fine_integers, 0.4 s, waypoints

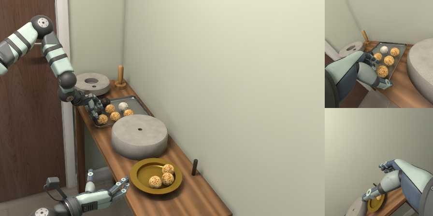R 515 -217 291, 31 95 5, 95 -31 -3, 81, tips 13 -10 103, 18 89 104, 3 90 105, -11 90 102. L 466 407 95, 54 -6 -84, -20 -98 -5, 42, tips 13 -2 105, 12 -76 105, 5 -37 62, -8 -34 55. Base. Camera 520 -959 974, 14 84 -52, 99 -10 9
51454,-21700,29069,-14100,-9845,-14461,8060,1252,-1033,10330,1776,8898,10428,330,8962,10528,-1056,8989,10218,46623,40742,9483,29912,-3319,8817,4161,1301,-225,10484,1225,-7614,10548,526,-3678,6203,-830,-3354,5495,0,0,0

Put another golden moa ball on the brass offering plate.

51449,-21651,29076,-14100,-9846,-14471,8060,1251,-1032,10330,1776,8896,10428,329,8961,10529,-1056,8987,10219,45525,44843,6758,30107,-2978,8811,4168,1297,-236,10486,1228,-7634,10546,528,-3616,6158,-832,-3354,5505,-1,9,-2
